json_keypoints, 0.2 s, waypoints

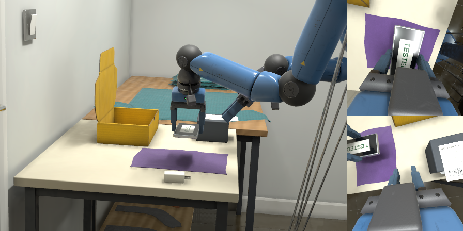R 359 -151 116, 64 0 -77, 0 -100 0, 34. L 472 -3 105, 0 -26 -97, -100 0 0, 72. Base. Camera 335 1684 510, 10 -97 -21, -99 -12 4
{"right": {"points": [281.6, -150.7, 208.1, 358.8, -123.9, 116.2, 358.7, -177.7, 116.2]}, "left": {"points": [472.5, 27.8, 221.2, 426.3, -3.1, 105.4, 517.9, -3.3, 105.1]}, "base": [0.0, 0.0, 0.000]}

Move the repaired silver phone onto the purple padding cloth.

{"right": {"points": [282.6, -150.5, 210.1, 358.4, -123.3, 117.2, 358.4, -177.1, 117.0]}, "left": {"points": [473.1, 29.4, 162.3, 432.5, -1.3, 46.2, 514.2, -1.5, 46.4]}, "base": [0.6, -0.3, 0.000]}
